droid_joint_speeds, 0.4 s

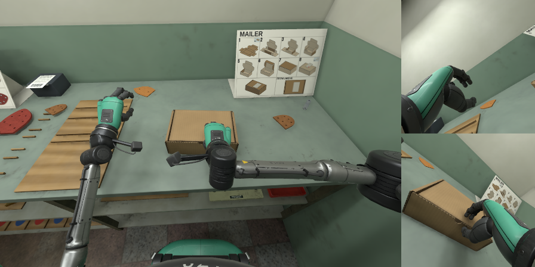R joints 61 36 -87 129 -3 -93 89, 441 -31 74, 39 0 -92, 92 -3 39, 28, tips 16 32 123, 24 74 126, 6 75 125, -10 40 63, -21 39 57. L joints -3 6 6 116 40 -10 -31, 563 254 140, 89 -3 -46, -46 2 -89, 34, tips 15 -22 124, 24 -71 125, 6 -71 125, -10 -40 66, -21 -39 60. Torso joints 257. Base. Head 0 43. Camera 126 0 487, 65 0 -76, 0 -100 0

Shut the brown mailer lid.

[0.03, 0.01, 0.06, 0.08, 0.06, -0.07, -0.05, 0.95, -0.003, -0.026, 0.013, 0.000, 0.010, 0.005, 0.000, 0.012, 0.006, 0.000, 0.000, -0.007, 0.000, 0.004, -0.008, -0.01, 0.00, 0.00, 0.02, 0.00, 0.00, 0.00, 0.64, 0.000, 0.000, 0.000, 0.000, 0.000, 0.000, 0.000, 0.000, 0.000, 0.000, 0.000, 0.000, 0.000, 0.000, 0.000, 0.001, 0.000, 0.000, 0.000, 0.00, 0.00]
